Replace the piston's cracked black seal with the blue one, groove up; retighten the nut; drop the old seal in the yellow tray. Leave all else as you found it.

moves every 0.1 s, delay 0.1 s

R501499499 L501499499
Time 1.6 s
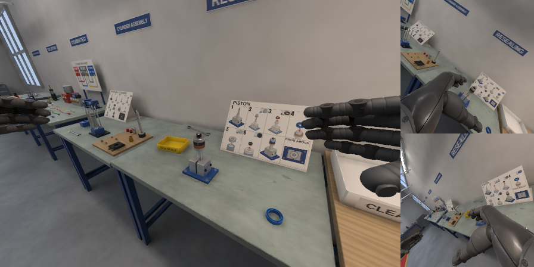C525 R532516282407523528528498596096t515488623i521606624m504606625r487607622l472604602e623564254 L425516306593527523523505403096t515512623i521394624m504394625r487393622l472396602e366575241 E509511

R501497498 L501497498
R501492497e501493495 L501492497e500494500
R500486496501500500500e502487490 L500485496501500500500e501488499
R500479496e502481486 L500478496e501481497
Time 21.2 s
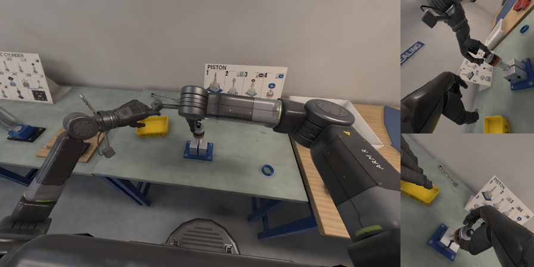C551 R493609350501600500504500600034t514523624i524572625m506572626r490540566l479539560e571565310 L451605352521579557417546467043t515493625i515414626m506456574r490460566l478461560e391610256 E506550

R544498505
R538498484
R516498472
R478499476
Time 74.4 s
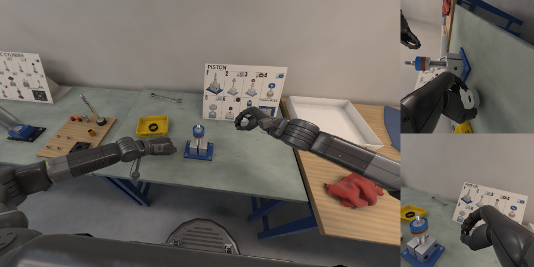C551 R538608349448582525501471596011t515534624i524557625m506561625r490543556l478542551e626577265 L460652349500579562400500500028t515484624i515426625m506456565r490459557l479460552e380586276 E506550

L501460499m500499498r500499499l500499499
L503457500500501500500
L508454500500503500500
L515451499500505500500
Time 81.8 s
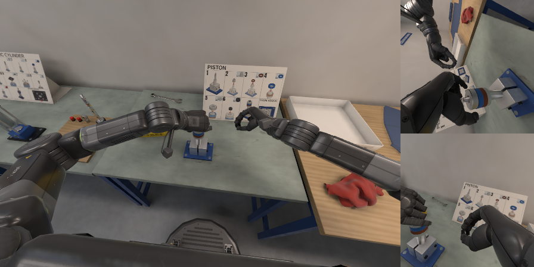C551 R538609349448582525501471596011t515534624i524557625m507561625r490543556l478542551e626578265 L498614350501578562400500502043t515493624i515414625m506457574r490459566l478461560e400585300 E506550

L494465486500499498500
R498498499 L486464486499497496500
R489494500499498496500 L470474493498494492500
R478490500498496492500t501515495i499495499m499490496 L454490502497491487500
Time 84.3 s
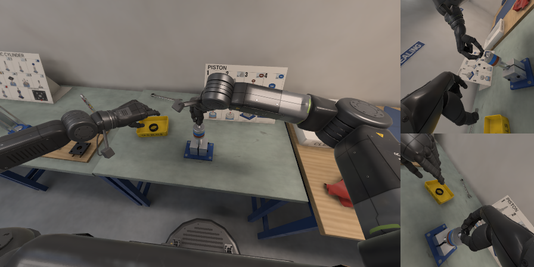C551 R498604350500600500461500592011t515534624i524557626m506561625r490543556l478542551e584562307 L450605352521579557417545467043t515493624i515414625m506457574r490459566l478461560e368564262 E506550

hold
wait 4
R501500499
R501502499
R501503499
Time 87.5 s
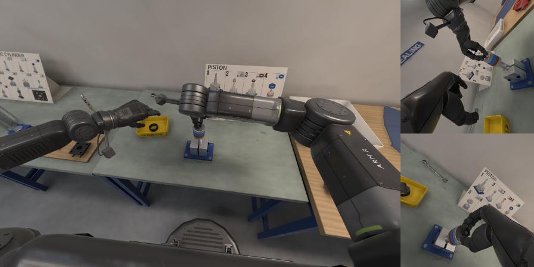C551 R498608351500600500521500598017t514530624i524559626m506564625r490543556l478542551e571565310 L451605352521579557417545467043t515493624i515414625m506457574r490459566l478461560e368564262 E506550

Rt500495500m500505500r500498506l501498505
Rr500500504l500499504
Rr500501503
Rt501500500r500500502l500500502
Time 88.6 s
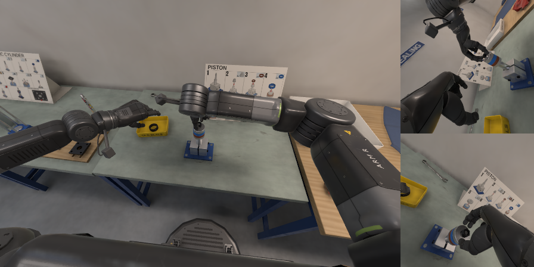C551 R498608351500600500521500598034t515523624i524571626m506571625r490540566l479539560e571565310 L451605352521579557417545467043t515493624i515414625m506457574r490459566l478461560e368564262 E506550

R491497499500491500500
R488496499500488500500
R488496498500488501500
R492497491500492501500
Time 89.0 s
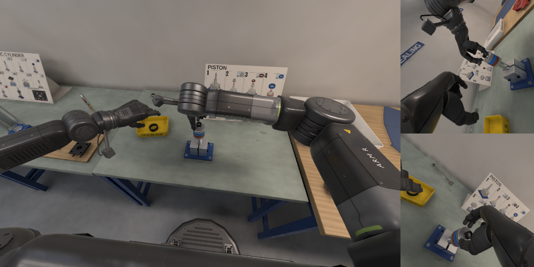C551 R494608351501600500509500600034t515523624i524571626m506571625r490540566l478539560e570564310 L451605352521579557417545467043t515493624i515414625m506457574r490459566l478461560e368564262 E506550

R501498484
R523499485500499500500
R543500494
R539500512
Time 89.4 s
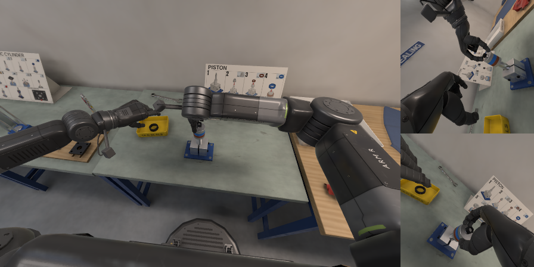C551 R497607347500600500503500600037t515523624i524571626m507578627r490540566l478539560e574564310 L451605352521579557417545467043t515493624i515414625m506457574r490459566l478461560e369564262 E506550

R518500525i499497499m499495499
R482498524m500499500e474501507
R458499509
R462500486
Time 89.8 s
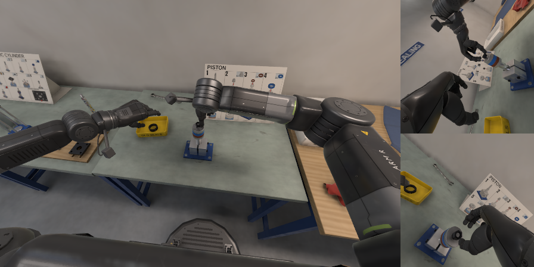C551 R499608354500600499504501600036t511520624i524571625m506571625r490540566l478539560e577563309 L450605352520579557417545467043t515493624i515414625m506457574r490459566l478461560e367564262 E506550

R484499472
R521499475
R544499488
R541499512500501500500
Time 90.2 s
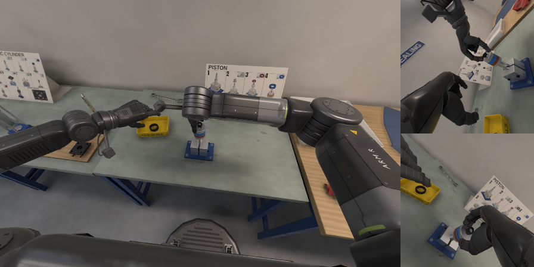C551 R498607347500600500503500600037t515522624i524571625m508577627r490540566l478539560e575564310 L451605352521579557417545467043t515493624i515414625m506457574r490459566l478461560e369564262 E506550

R518500525i499498500
R481499524e474501507
R457499509
R462499486
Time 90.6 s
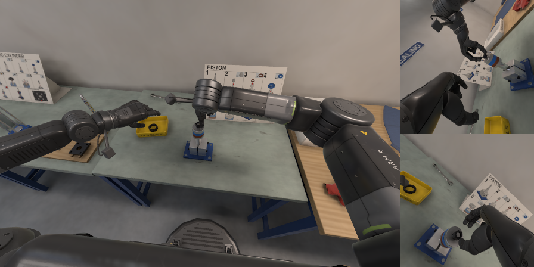C551 R499608354500600499504501600036t511520624i524571626m506571626r490540566l478539560e577563309 L450605352520579557417545467043t515493624i515414625m506457574r490459566l478461560e367564262 E506550

R485499472
R521500474
R545499488
R541499512
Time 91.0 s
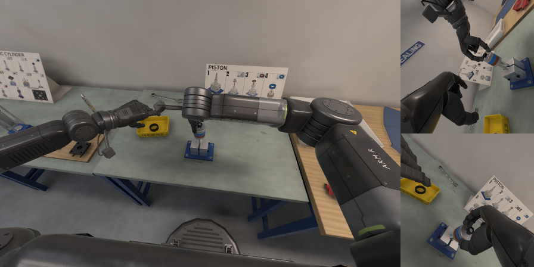C551 R497608347500600501503499600037t515522624i524571626m508577627r490540566l478539560e575564310 L451605352521579557417545467043t515493624i515414625m506457574r490459566l478461560e369564262 E506550

R518500526m499495498
R481499524e475501507
R457499509e458502510
R462499486m500501501e468503507
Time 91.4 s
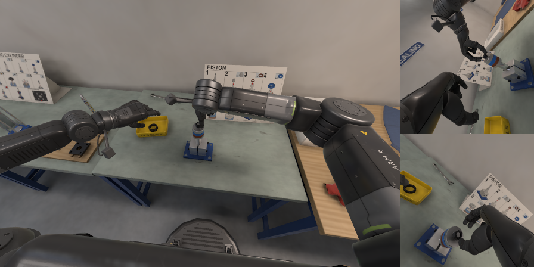C551 R499608354500600499504501600036t511520624i524572626m506571625r490540566l478539560e577563309 L450605352520579557417545467043t515493624i515414625m506457574r490459566l478461560e367564262 E506550

R484499472e491504501
R521500474
R544499489
R541499512m500498499 L504498498500500500500
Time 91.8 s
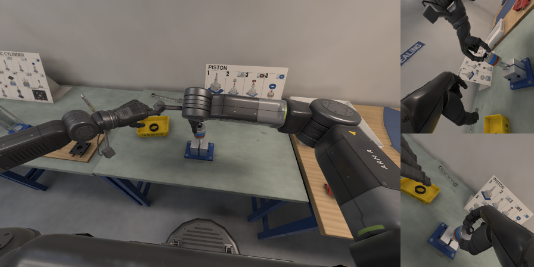C551 R498608347500600501503499600037t515522624i524571626m507577627r490540566l478539560e574565309 L451605352521579557417545467043t515493624i515414625m506457574r490459566l478461560e369564262 E506550

R518500526m499495498
R481499523
R457499509
R462499486m500500501
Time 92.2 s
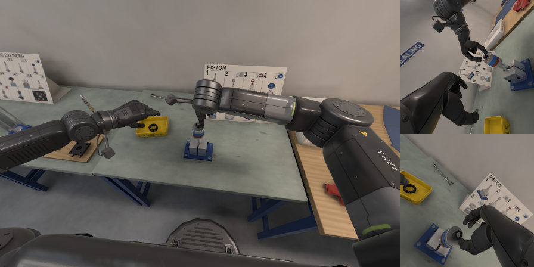C551 R499609354500600499504501600036t511521624i524571626m506571625r490540566l478539560e577564309 L450605352521579557417545467043t515493624i515414625m506457574r490459566l478461560e367564262 E506550

R484498472t507505500
R521500474e523505495
R545499489e541504490 L504498499
R541500512m500498499
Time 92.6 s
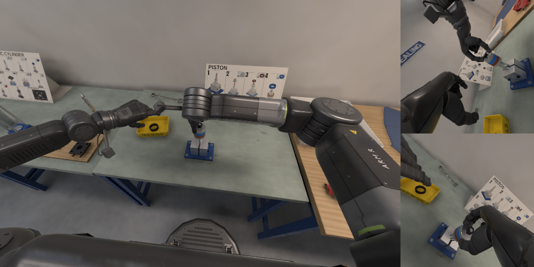C551 R497608347500600501503499600037t515522624i524571626m507577627r490540566l478539560e575563310 L451605352521579557417546467043t515493624i515414625m506457574r490459566l478461560e369563262 E506550

R518499526t499500500
R481499523
R460499510
R474499493
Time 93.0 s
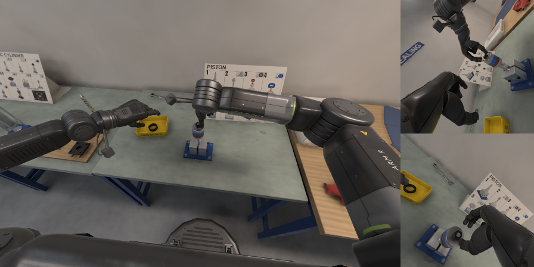C551 R499608354500600499504501600036t511520624i524571626m506571625r490540566l478539560e577563309 L450604352521579557417545467043t515493624i515414625m506457574r490459566l478461560e367564262 E506550

R502498486t507505500
R517499488
Rt501501500
hold
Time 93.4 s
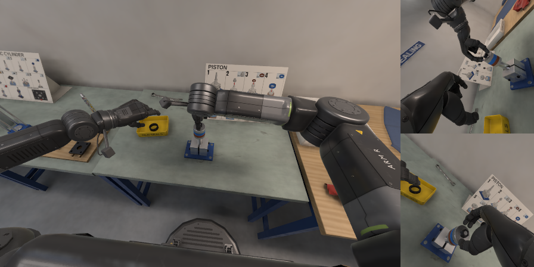C551 R499608351500600500504500600035t515522624i524571626m506571625r490540566l478539560e576563309 L451605352521579557417546467043t515493624i515414625m506457574r490459566l478461560e368564262 E506550

R500499499
hold
R494499499
R484499500
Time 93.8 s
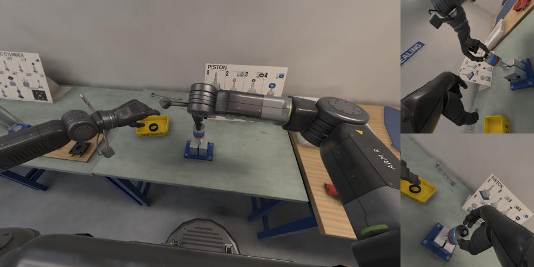C551 R498608350500600500504500600034t515522625i524571626m506571625r490540566l478539560e576563309 L451605352521579557417546467043t515493624i515414625m506457574r490459566l478461560e368564262 E506550

R481499495
R487499487e489505501
R509499484
R535499488
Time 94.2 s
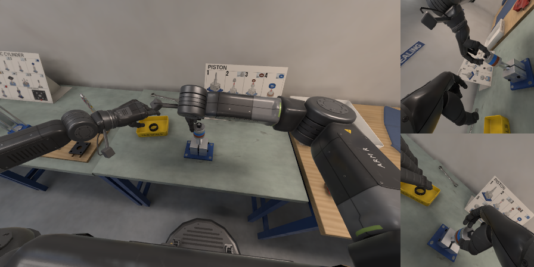C551 R493608348500600500504500600034t515522625i524571626m506571625r490540566l478539560e571564310 L451605352521579557417546467043t515493624i515414625m506457574r490459566l478461560e368564262 E506550

R544499504
R531500521
R500499526i499496499
R467499517
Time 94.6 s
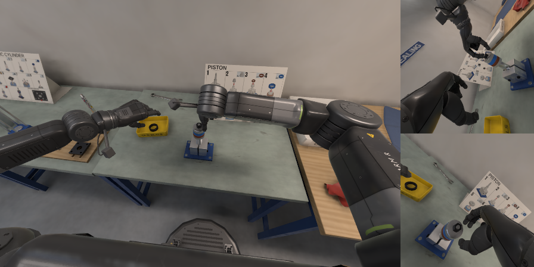C551 R504609352500600500504500600035t515522625i524572626m507571625r490540566l478539560e581564308 L451605352521579557417545467043t515493624i515414625m506457574r490459566l478461560e368564262 E506550

R457499497
R470498477
R503498472
R536499480e534504492
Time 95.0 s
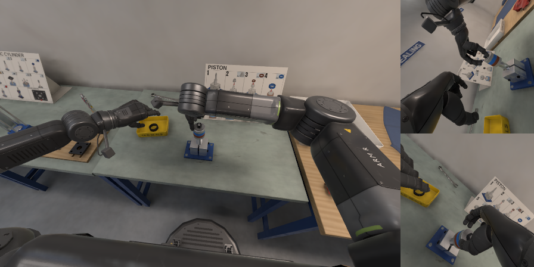C551 R493608349500600500504500600035t515522625i524571625m507571625r490540566l478539560e571563310 L451605352521579557417546467043t515493624i515414625m506457574r490459566l478461560e369564262 E506550

R546500501e539504490
R533501521
R499501526
R466499517
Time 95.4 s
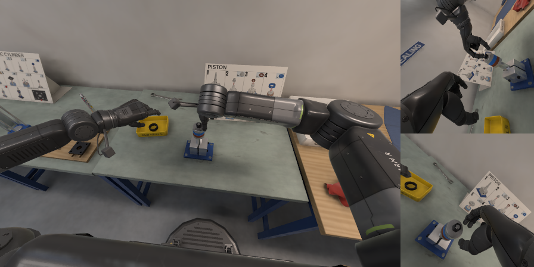C551 R504608352500600500504500600034t515522625i524571625m507571625r490540566l478539560e581564308 L451604352521579557417545467043t515493624i515414625m506457574r490459566l478461560e367564262 E506550

R457499497
R470498477
R503498472
R536499480
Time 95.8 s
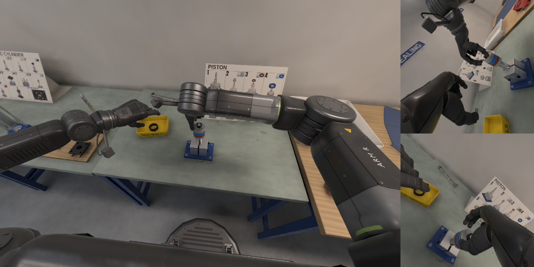C551 R493608349500600500504500600035t515522625i524571625m507571625r490540566l478539560e571563310 L451605352521579557417546467043t515493624i515414625m506457574r490459566l478461560e369564262 E506550

R546499500e538502490
R533501521e520502494
R499502526
R466499519
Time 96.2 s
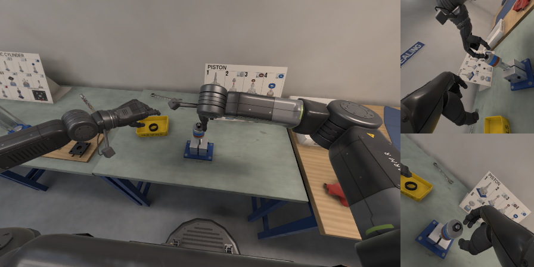C551 R504608352500600500504500600034t515522625i524571625m507571625r490540566l478539560e581564308 L451604352521579557417545467043t515493624i515414625m506457574r490459566l478461560e367564262 E506550

R457499497
R471498476
R504499472
R536499480
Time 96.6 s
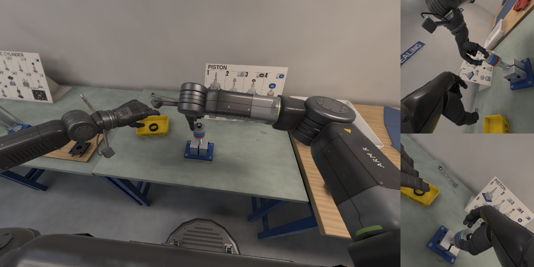C551 R493608349500600500504500600035t515522625i524571625m507571625r490540566l478539560e571563310 L451605352521579557417546467043t515493624i515414625m506457574r490459566l478461560e369564262 E506550

R546499501
R533501521
R499502526e489502503
R466499518e463503509
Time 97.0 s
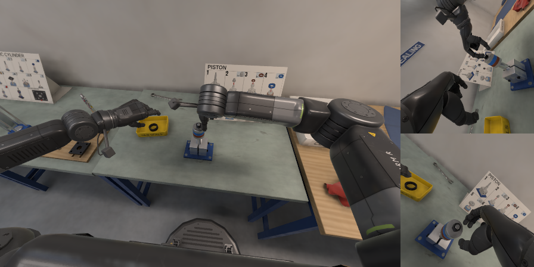C551 R504608352500600500504500600034t515522625i524571625m507571625r490540566l478539560e581563308 L451604352521579557417545467043t515493624i515414625m506457574r490459566l478461560e367564262 E506550

R457499497e460501509
R472498477e479501504
R504499472
R537498480
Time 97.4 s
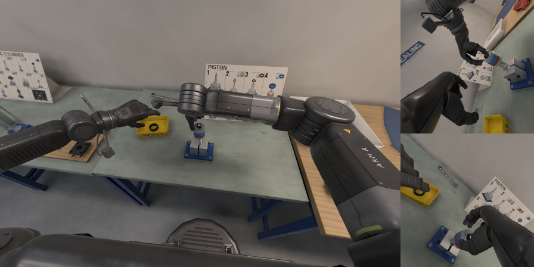C551 R493609349500600500504500600035t515522625i524571625m507571625r490540566l478539560e571564310 L451605352521579557417546467043t515493624i515414625m506457574r490459566l478461560e369564262 E506550

R545499501
R531501520
R497502526
R466499519
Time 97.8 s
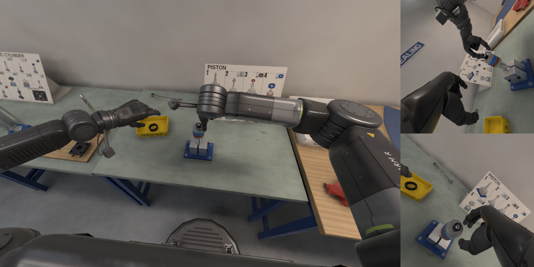C551 R504608352500600500504500600034t515522625i524571625m507571625r490540566l478539560e581564308 L451605352521579557417545467043t515493624i515414625m506457574r490459566l478461560e367564262 E506550

R464499502
R490498489
R514499486
R517499490
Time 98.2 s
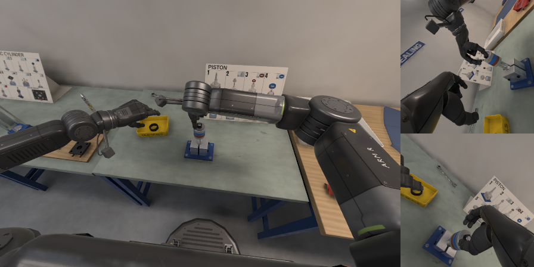C551 R497608352501600500504500600035t515522625i524571625m506571625r490540566l478539560e573563310 L451605352521579557417546467043t515493624i515414625m506457574r490459566l478461560e369564262 E506550

hold
hold
hold
hold
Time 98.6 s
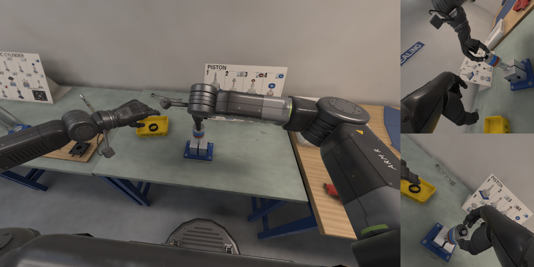C551 R498608351500600500504500600034t515522625i524571625m506571625r490540566l478539560e576563309 L451605352521579557417546467043t515493624i515414625m506457574r490459566l478461560e368564262 E506550

hold
R502499499500486500500t500501500i500501500e510502497
R502499499500472500500t500506499i500499500m500498499r500500499l501500499
R502499499500463500500t500502500m500498500r501500500l501500500
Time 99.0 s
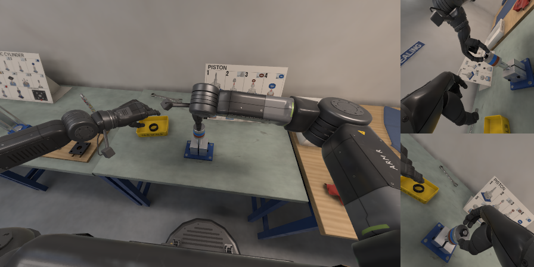C551 R499609351501600500493500600034t515523625i524571625m506571625r490540566l478539560e577563309 L451605352521579557417546467043t515493624i515414625m506457574r490459566l478461560e368564262 E506550

R501498499501465501500t500502500i500499500r501500500
R500499499501476501500t500507499i500497500m500497500r500500499l500501498
R500499499t500501500i500501500m499500500r499500500l500501500
Rt500505499i500498500m500497499r499500500l500500499
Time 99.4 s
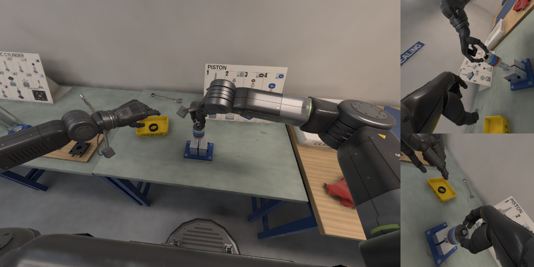C551 R498609351500600500455500589025t515529624i524569625m506568625r490540565l479539559e586563306 L451605352521579557417546467043t515493624i515414625m506457574r490459566l478461560e368564262 E506550

Rt500496500i500499500m500500501r500500501l500500501
hold
Rt500502501i500496501m500496501
Rt500503501m500494500
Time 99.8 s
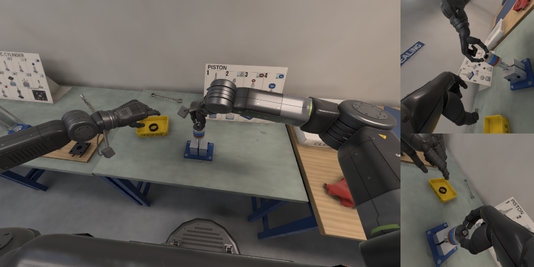C551 R498609351500600500455500589027t515527624i524568625m506568626r490540566l479539559e586563306 L451605352521579557417546467043t515493624i515414625m506457574r490459566l478461560e368564262 E506550

Rt500504500i500495500m500494499
Rt500505500i500493499m500494499
Rt500505500i500493500m500494500
Rt500499500i500495500m500500499
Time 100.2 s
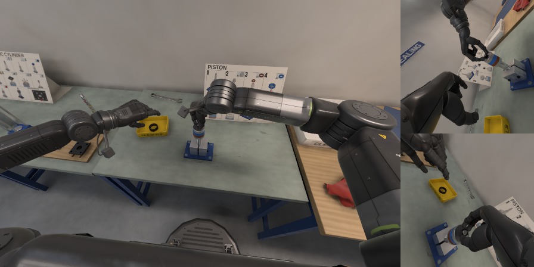C551 R498609351500600500455500589016t515531625i524561626m506561626r490540566l479539560e586563306 L451605352521579557417546467043t515493624i515414625m506457574r490459566l478461560e368564262 E506550

Rt500507498i499498499m500497498
Rt501518494i498494497m499492496r500500498l500500498
Rt502522492i498492496m499490496r500500497
Rr500500497l501500497
Ri499492497m500490496r500500497
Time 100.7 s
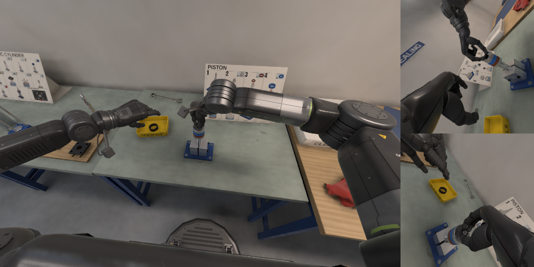C551 R498609350500600500455500589012t515533624i523559625m506560625r490540564l478539558e586563306 L451605352521579557417546467043t515493624i515414625m506457574r490459566l478461560e368564262 E506550

Rt502517494r500500497l501501498
Rt501511497i499496499m500492497r500500497l500500498
Rt501512496r500500497l500500498
Rt501513495i499495498m500492496r500501498l500500498
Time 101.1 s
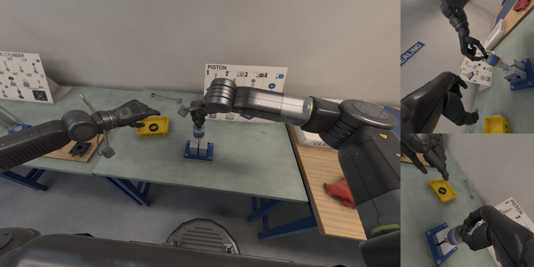C551 R498608351500600501455499589004t515538622i523556624m506559625r490540561l479540555e586562306 L451605352521579557417546467043t515493624i515414625m506457574r490459566l478461560e368564262 E506550

R501502499500501500500t502514494m500491496l500501498
R501502499499509500500t502515494i499494498r500501499
R501503499499518500500t502516493m499490495r499501499l500501499
R501503499500525500500t502517493i499493498
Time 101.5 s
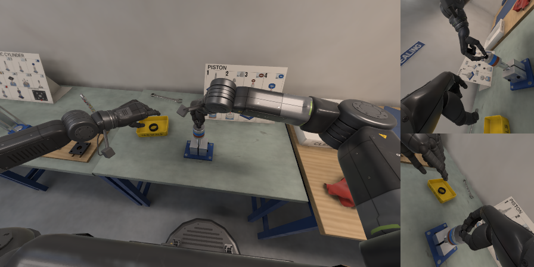C551 R498608351500600500458500591004t515539623i523555624m506559625r490541558l479541553e586562307 L451605352521579557417546467043t515493624i515414625m506457574r490459566l478461560e368564262 E506550

R502503499500527499500t503518492i499493497m499489494r500501499
R502503499499525499500t504519492m500488494r500501499
R502503499499523500500t505520491i498493497l500500499
R502503499500518500500
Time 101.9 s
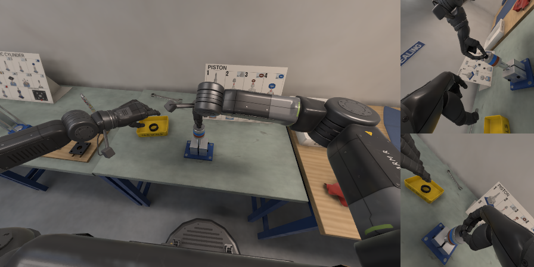C551 R498608351500600500490500600003t512539622i524554623m506559625r490542557l478541552e579563309 L451605352521579557417546467043t515493624i515414625m506457574r490459566l478461560e368564262 E506550

R502503499500514500500e487506502
R502503499499508499500
hold
Rt507521491m499487494r500501499l500501499
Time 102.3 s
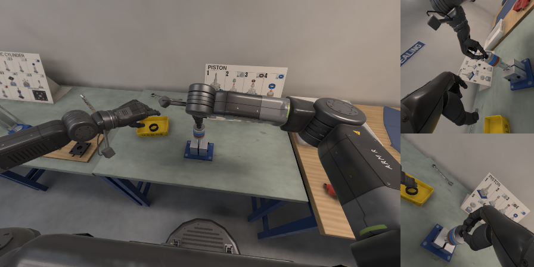C551 R498608351500600501509499600003t511539622i523554623m507559625r490543557l478541551e575564310 L451605352521579557417546467043t515493624i515414625m506457574r490459566l478461560e368564262 E506550

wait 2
Rt507517493i498495498m499489495l500499501
Rt505504498i500504500m499498497r500499502l501498503
Rt505489502i501513502m500509500r500498505l501498506
Rt504483503i501515502m500512501r500498505l501498507
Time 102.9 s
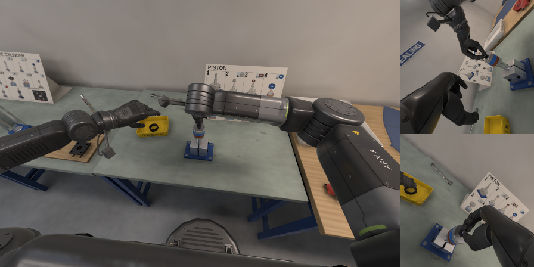C551 R499608351500600500510500599004t512539622i523556623m506559624r490543558l478540553e575564310 L451605352521579557417546467043t515493624i515414625m506457574r490459566l478461560e368564262 E506550

Rt503481503i500515502m500512502
Rt502482502i500507500m500505500r500500502
Rt500494500i500502500r500500502l500500502
Rt499501500r500500502
